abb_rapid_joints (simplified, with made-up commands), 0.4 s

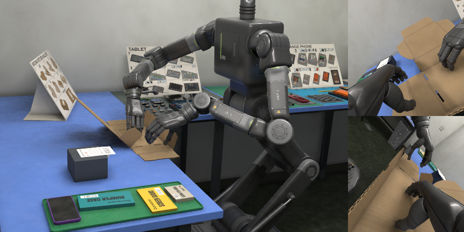R joints 58 41 -79 96 82 -45 -43, 447 -87 17, 15 1 -99, 7 100 2, 77, tips 14 -1 124, 19 91 125, 4 91 125, -12 93 122, -27 93 108. L joints 8 30 -37 124 -7 -62 55, 426 114 49, 31 -20 -93, -95 -2 -31, 60, tips 15 -9 124, 21 -84 125, 4 -84 125, -12 -84 122, -27 -86 109. Torso joints 283. Base. Camera 1020 1663 623, -38 -88 -28, -92 38 4
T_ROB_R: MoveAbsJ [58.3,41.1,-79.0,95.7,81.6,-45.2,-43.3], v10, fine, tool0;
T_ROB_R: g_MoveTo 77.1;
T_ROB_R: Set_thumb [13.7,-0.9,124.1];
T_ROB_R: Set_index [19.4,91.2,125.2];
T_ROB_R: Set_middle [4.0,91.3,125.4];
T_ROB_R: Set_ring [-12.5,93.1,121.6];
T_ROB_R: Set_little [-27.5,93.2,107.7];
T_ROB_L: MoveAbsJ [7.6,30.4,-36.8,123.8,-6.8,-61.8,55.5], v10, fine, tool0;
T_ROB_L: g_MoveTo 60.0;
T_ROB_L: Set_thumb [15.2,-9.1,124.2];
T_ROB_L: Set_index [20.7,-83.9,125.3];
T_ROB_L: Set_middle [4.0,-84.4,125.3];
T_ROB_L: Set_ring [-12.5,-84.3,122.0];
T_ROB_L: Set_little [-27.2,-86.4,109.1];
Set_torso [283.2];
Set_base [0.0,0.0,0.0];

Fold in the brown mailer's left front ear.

T_ROB_R: MoveAbsJ [57.1,40.7,-79.5,94.1,82.1,-44.5,-45.2], v30, fine, tool0;
T_ROB_R: g_MoveTo 62.5;
T_ROB_R: Set_thumb [14.7,3.5,125.1];
T_ROB_R: Set_index [20.9,90.7,125.7];
T_ROB_R: Set_middle [4.0,91.5,125.4];
T_ROB_R: Set_ring [-12.4,93.3,121.6];
T_ROB_R: Set_little [-27.6,94.6,107.6];
T_ROB_L: MoveAbsJ [-11.5,38.3,-34.0,135.0,-17.2,-56.7,61.9], v300, fine, tool0;
T_ROB_L: Set_thumb [15.1,-9.2,124.2];
T_ROB_L: Set_index [20.8,-84.4,125.1];
T_ROB_L: Set_middle [4.0,-84.9,125.3];
T_ROB_L: Set_ring [-12.4,-84.5,122.0];
Set_base [0.1,0.1,0.0];
